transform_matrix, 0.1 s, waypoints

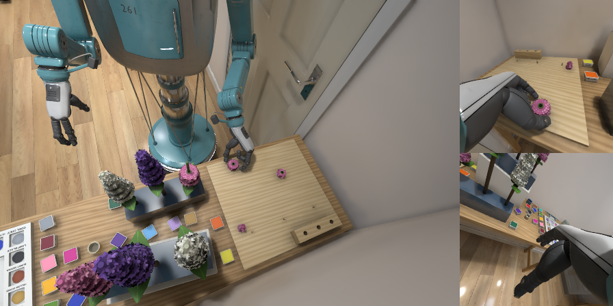R 416 -162 172, 0 0 -100, 100 0 0, 96, tips 15 -12 123, 21 106 124, 4 106 125. L 426 313 33, 52 -25 -82, -43 -90 0, 31, tips 15 -15 124, 15 -78 125, 6 -44 74. Base. Camera 751 249 761, -45 6 -89, -7 99 10
right matrix: 0.000 1.000 0.000 0.416 1.000 0.000 0.000 -0.162 0.000 0.000 -1.000 0.172; gripper: 0.096; thumb: 0.015 -0.012 0.123; index: 0.021 0.106 0.124; middle: 0.004 0.106 0.125
left matrix: 0.739 -0.427 0.521 0.426 -0.348 -0.904 -0.247 0.313 0.577 0.002 -0.817 0.033; gripper: 0.031; thumb: 0.015 -0.015 0.124; index: 0.015 -0.078 0.125; middle: 0.006 -0.044 0.074
base: 0.000 0.000 0.000

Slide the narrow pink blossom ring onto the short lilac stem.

right matrix: 0.000 1.000 0.000 0.416 1.000 0.000 0.000 -0.162 0.000 0.000 -1.000 0.171
left matrix: 0.738 -0.433 0.517 0.426 -0.353 -0.902 -0.250 0.313 0.574 0.001 -0.819 0.029; gripper: 0.022; thumb: 0.015 -0.021 0.124; index: 0.015 -0.071 0.125
